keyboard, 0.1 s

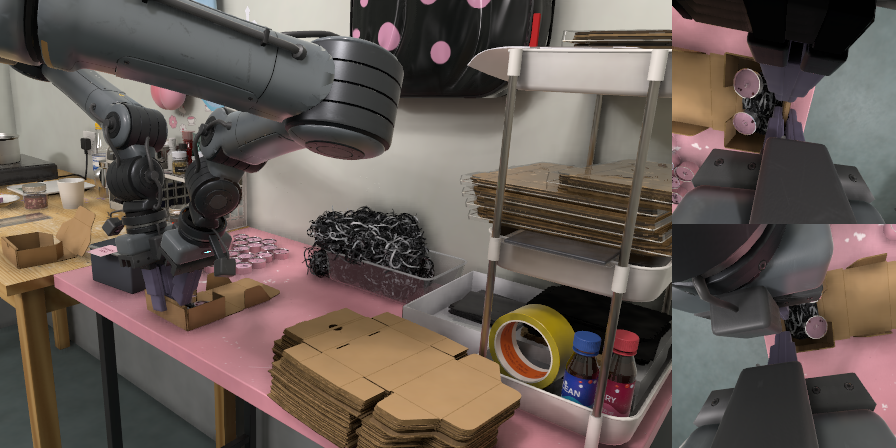R -234 356 843, -32 91 28, 66 0 75, 0. L -274 383 873, 19 98 -8, -67 7 -74, 7. Base. Camera 415, 1 27 96, 100 -3 0

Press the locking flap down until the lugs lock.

R> f2
